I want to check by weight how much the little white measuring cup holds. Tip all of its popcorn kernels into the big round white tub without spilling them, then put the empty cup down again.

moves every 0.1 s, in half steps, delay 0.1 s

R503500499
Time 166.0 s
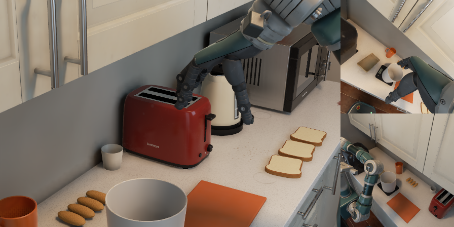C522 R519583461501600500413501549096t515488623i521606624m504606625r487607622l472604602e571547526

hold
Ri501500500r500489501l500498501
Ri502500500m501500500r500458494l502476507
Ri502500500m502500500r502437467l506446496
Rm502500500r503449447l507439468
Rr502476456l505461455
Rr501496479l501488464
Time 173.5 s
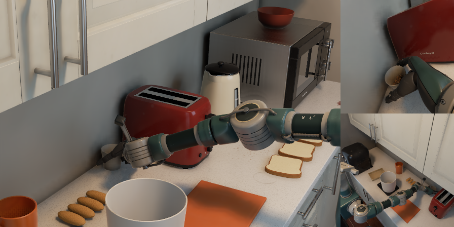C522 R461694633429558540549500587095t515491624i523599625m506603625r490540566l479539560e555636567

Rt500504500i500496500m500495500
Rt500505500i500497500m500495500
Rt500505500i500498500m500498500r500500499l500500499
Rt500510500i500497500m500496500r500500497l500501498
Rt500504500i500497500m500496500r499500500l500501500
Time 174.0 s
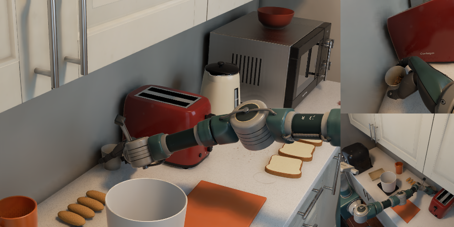C522 R461694633429558540549500587072t515504624i524590626m506591625r490540566l479539560e555636567

Rt500505500i500496500m500495500r500500501
Rt500504500i500496500m500495500l500500501
Ri500495500m500495500
Rt500504500i500495500m500495500
Rt500504500i500495500m500495500
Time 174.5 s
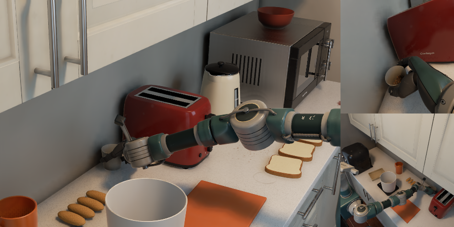C522 R461694633429558540549500587057t515512624i524584626m506584625r490540566l478539560e555636567

Rt500499500i500495500m501500500
Rt500501500i500499500m500499500
Rt500506500i500499500m500497500r500500499l501500499
Rt501512499i499497500m500495499r500500497l501500497
Rt501513499i499495500m500495499
Ri499494500m500493499r500500497l501500497
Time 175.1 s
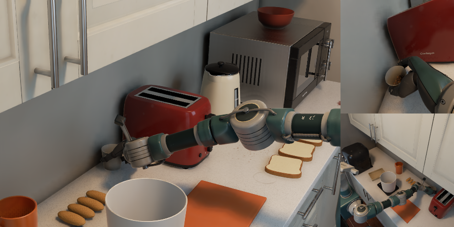C522 R461694633429558540549500587053t515513624i524581626m506582626r490540564l479539558e555636567

Ri500493499r500500497l500500498
Rr500500497l500500498
Rt500512499r500500497l500500498
hold
Rr500501497l500501498
hold
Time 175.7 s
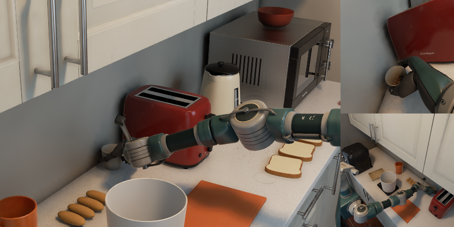C522 R461694633429558540549500587052t515513624i524580625m506581626r490540559l479540554e555636567

R506496496
R508496496r499501498l500501498
hold
hold
Rr500502499
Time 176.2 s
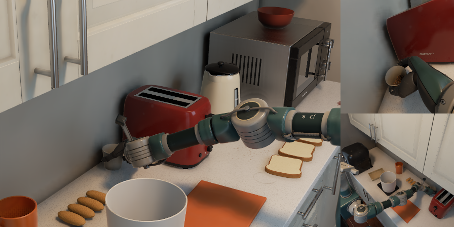C522 R461694633429558540549500587052t515513624i524580625m506581626r490542556l478541551e556635568

hold
R504490495
R504478495
R505460493
R504446489500496500500
R507432486500494500500
R511422481500490500500
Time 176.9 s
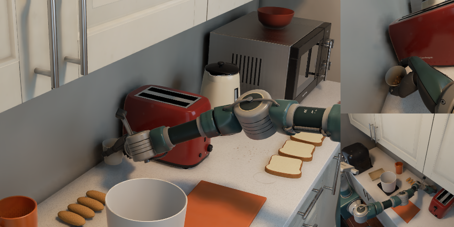C522 R462689632429558540549500587052t515513624i524580625m506581626r490543556l478541551e558629573

R512424472500486500500
R514432467500486500500
R510454472500490500500
R504476482
hold
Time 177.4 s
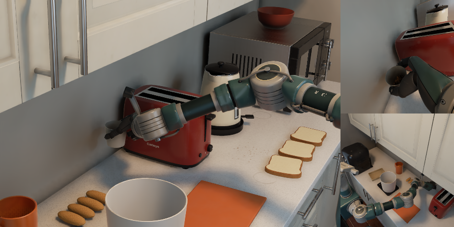C522 R464671627425557533540500592052t515513624i524580625m506581626r490543556l478541551e567615583

hold
hold
hold
hold
R501498498
R500498500
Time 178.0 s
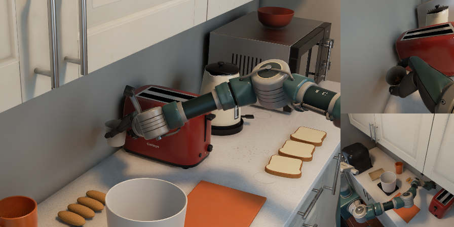C522 R464670626425557532539500592052t515513624i524580625m506581626r490543556l478541551e568614583

hold
hold
hold
R507480479500494500500t502512499
R513460462500490500500e520466516
R522442442500484500500e534450523
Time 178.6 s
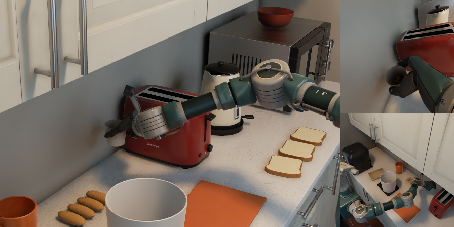C522 R464669625424558531538500593052t515513624i524580625m506581626r490543556l478541551e568614584

R525440428501482498500
R530442415502480494500
R531444407503478491500
R533450401505474487500
R532456397505474485500
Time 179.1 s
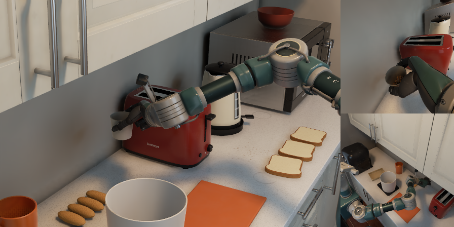C522 R471655607422560520523498597052t516513625i524580625m506581626r490543556l478541551e578601589

R533462395507474481500
R533466393507474479500e511456493
R533470393509472480500e508456490
R532472390512470479500t500512499i499495500e501456485
R530476392514470477500
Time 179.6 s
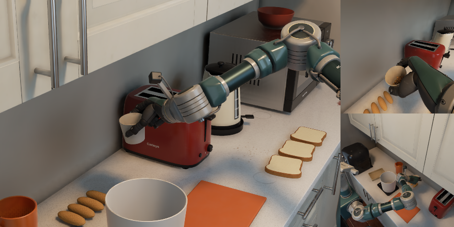C522 R480646581429570506499490600052t516513625i524580625m506581626r490543556l478541551e583590589

R528478395514470477500
R526482403516472478500
R524482409518472479500
R519484416520472479500
R518484419520472479500
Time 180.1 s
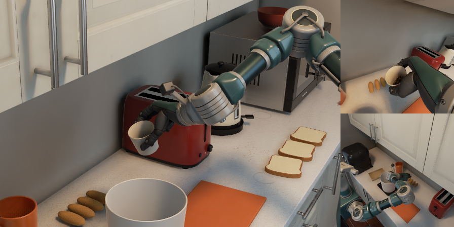C522 R487642556443582501472479594052t516513625i523580626m506581626r490543556l478541551e580580583

R516486425522472480500
R514486431522472480500e484464462
R509488438523472483500
R508488441525472483500t499512498i500494499
R505490449526472486500
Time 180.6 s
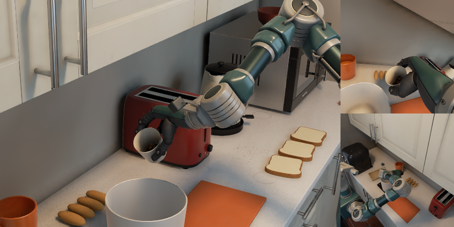C522 R492638538457590505446469578052t516513625i523580626m506581626r490543556l478541551e576571574

R503488455526474488500
R502490465526474488500
R500488470527474488500
R496490475531476490500
R495492479532478492500
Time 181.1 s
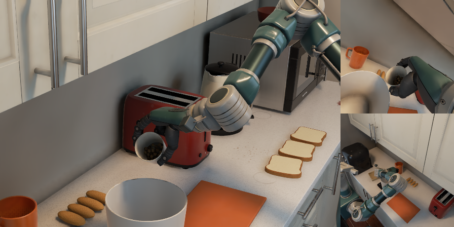C522 R493636528465592518426461555052t514513624i524580625m506581626r490543556l478541551e573565566

R495496479532478492500
R497500480532480492500e485494478
R497502480534480495500e479508486
R497504480534480495500e476520496
R496506482535478497500e477522498
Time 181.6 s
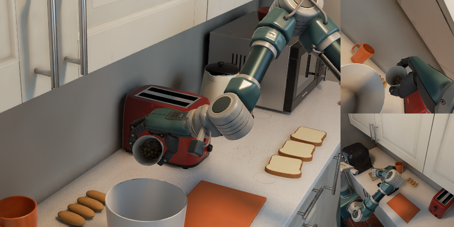C522 R491635524466586537415454527052t514513624i524580625m506581626r490543556l478541551e570562560

R498506482535478497500e481510489
R500506481534478499500t501512499
R501506479534480501500
R500508481534480501500e485500478
R500506481535480504500e482516491
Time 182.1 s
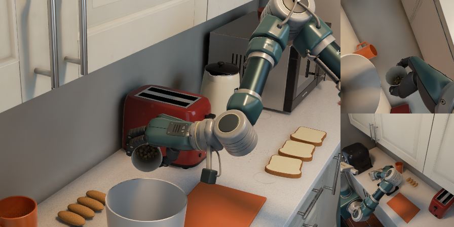C522 R490636522459575553412452500052t515513624i524580625m506581626r490543556l478541551e565564556

R502504484535480504500e483516494
R503504484534480506500e485504482
R504500482536486506500
R503500480538494507500
R503500480538500507500e468510453
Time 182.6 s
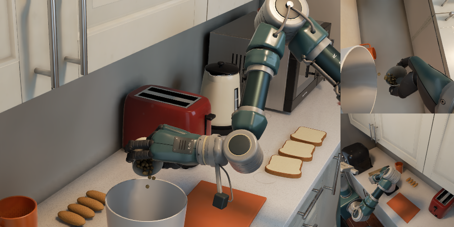C522 R490637518447555564417454470052t515513624i524580625m506581626r490543556l478541551e561565551

R504502482535502508500e464526468
R505504487532500507500e468536482
R503504491526500505500e475532491
R503502492516500503500e484524497
hold
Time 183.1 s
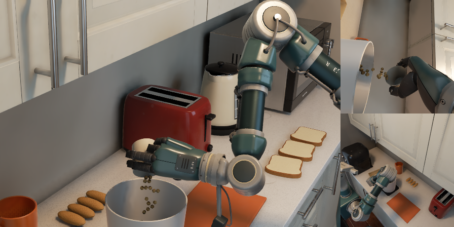C522 R491636515443528577420460455052t515513624i524580625m506581626r490543556l478541551e553570543

hold
hold
hold
hold
hold
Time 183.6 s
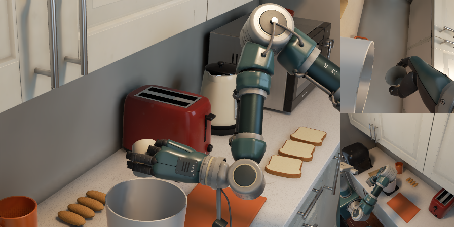C522 R491636514443526578420461454052t515513624i524580625m506581626r490543556l478541551e552571543

hold
hold
hold
R501498503490500499500e505510527
R500496506480502495500
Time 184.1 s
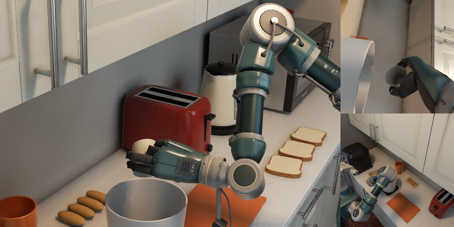C522 R491636515443526578420461454052t515513624i524580625m506581626r490543556l478541551e552571543

R499498510476512496500
R499498510478524496500
R496502511477530498500e488528509
R495502515477532498500e488530509
R495502521478534501500e490528511
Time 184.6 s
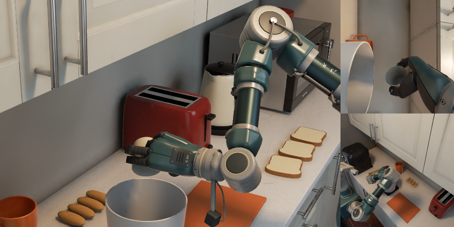C522 R491637517452540578415457470052t515513624i524580625m506581626r490543556l478541551e553575549

R498502525478532503500e494522511
R500502525473528503500e502510513
R500500523468524506500
R500498523466522507500
R501502528466520507500
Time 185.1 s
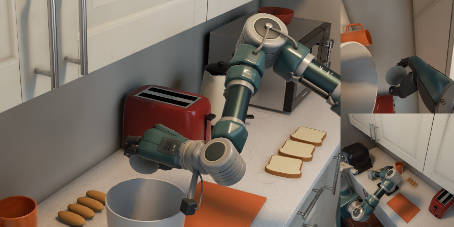C522 R490638523473557577412453504052t515513624i524580625m506581626r490543556l478541551e552579552

R499504532467520510500
R500506536468520512500
R500506536468522512500
R499508540468522512500
R498508542469520515500e524506534
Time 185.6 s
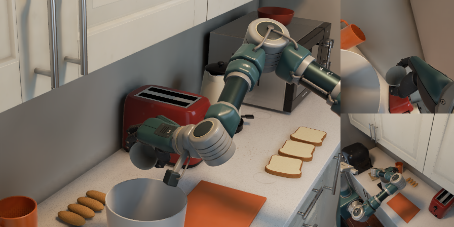C522 R490640532481578560420452537052t515513624i524580625m506581626r490543556l478541551e556585563

R497510544471520515500e527486524
R499510544471522517500e528482523
R499512546471522517500e527502531
R495514549473522518500
R495516551472522520500
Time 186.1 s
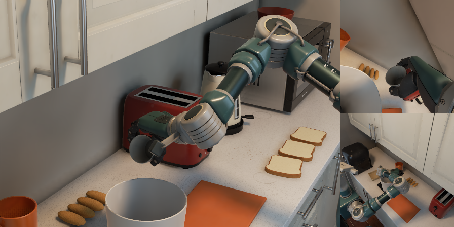C522 R489643543479589541436456563052t515513624i524580625m506581626r490543556l478541551e563584571

R494516553474522520500
R496516554476522521500
R495518556477522524500
R493520557477522524500
R491522561479522524500
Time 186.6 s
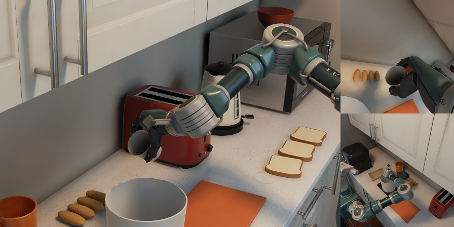C522 R487648557469592524458464583052t515513624i524580625m506581626r490543556l478541551e570592581

R490522560479524524500
R489524562480524527500
R488526564482524528500
R486528569484524528500
R484530571484524528500
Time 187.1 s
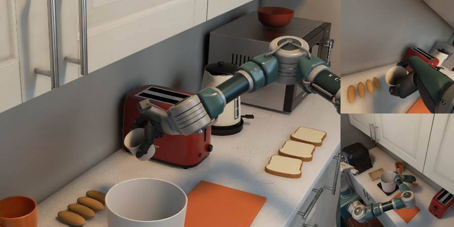C522 R483654573453587515483474595052t515513624i524580625m506581626r490543556l478541551e577601588

R481532572486524529500
R480532574486526527500
R480534576488526528500
R477538579490526528500
R475544584492526529500
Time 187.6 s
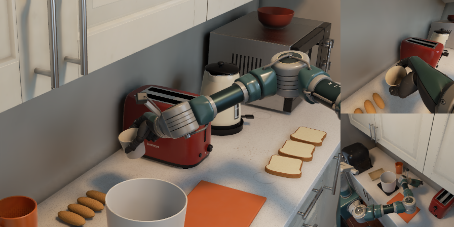C522 R478661590438577516507486599052t515513624i524580625m506581626r490543556l478541551e579611591

R471546587494528530500
R471550589494528528500
R469556587496528524500
R471562581498526516500e442534459
R475562570501524509500e432518446
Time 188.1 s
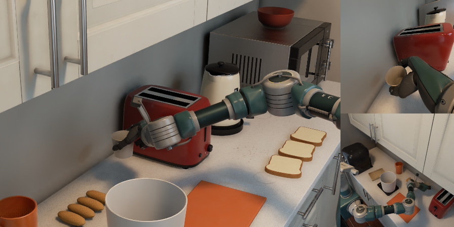C522 R469674616426561529535499594052t515513624i524580625m506581626r490543556l478541551e575623587

R480552552503520503500e435526443
R487548536502514501500e452538449
R493542519
R499528510500502500500
R499520502
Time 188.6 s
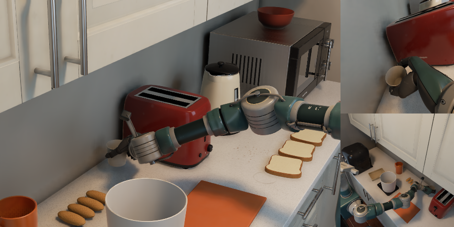C522 R464689629428557540548500588052t515513624i524580625m506581626r490543556l478541551e562630576

R500514500
R499512497
R501510496
R503506497
R503502497t501510499i500495500m500495499
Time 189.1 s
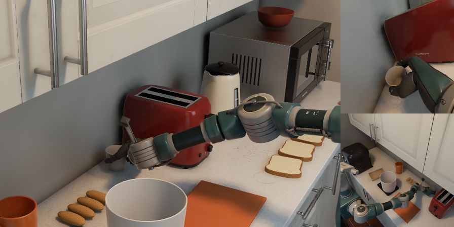C522 R464693630428558540548500588052t515513624i524580625m506581626r490543556l478541551e560634573

Rt500503500i500498500m500498500
Rt500499500i500501500m500501500
Rt500499500i500501500m500502500
Rt500498500i500502500m500502500
Rt500498500i500503500m500503500
Rt500495500i500506500m500505500r500499501l500499501
Rt500490500i500510500m500510500r500499502l501498503
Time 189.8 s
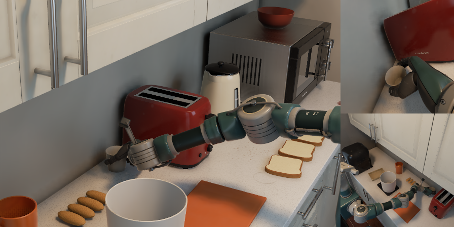C522 R464694630428558540548500587057t515511624i524582625m506583626r490543556l478541551e560634573

Rr500498506l501498505
Rr500499504l500499503
Rl500500502
Ri500501500r500498503l500500502
hold
Rr500499503
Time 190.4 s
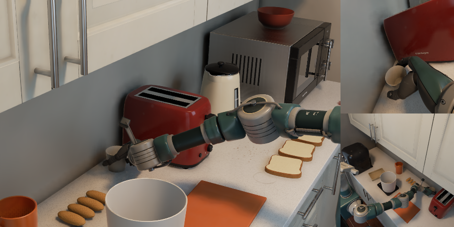C522 R464694630428558540548500587077t515501624i524592625m507593626r490540561l478539556e560634573

Rr500500502l501500502
hold
Rr500501501
Rr500501501l500500501
R506494494t500495500i500505500m500505500r500501501
R514486490t500490500i499509500m500511500
R524476485t500488499i499509500m500512500
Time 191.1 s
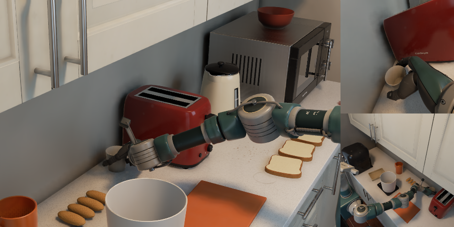C522 R464694630429558540548500587080t515499624i524594625m507594626r490540566l479539559e561634574

R533466480i500507499
R543460475i500504499
R549452469
R550446460501498498500
R543440449503490492500
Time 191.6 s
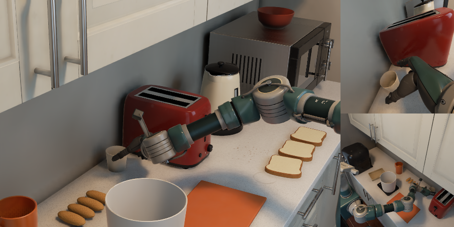C522 R473686625428558540549500587096t515488623i524605624m507606626r490540566l479539559e570625584

R532440445502486488500
R524446445502484488500
R515456450503486491500
R511464457503488492500
R506474470502492494500
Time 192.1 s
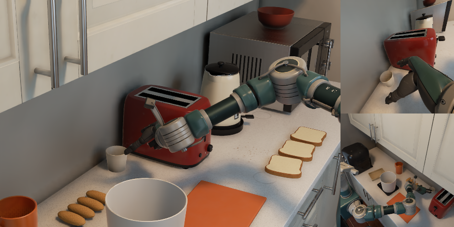C522 R482671612429562533538494592096t515488623i524606624m507606626r490540566l479539559e580614591

R503486484
hold
R501500496
hold
hold
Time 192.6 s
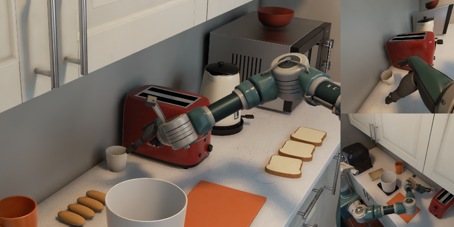C522 R482669609430564532536493593096t515488623i524606624m507606626r490540566l479539559e581612591

hold
hold
hold
hold
hold
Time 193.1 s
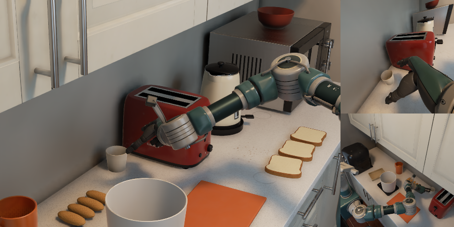C522 R482669609430564532536493593096t515488623i524606624m507606626r490540566l479539559e581612591

done
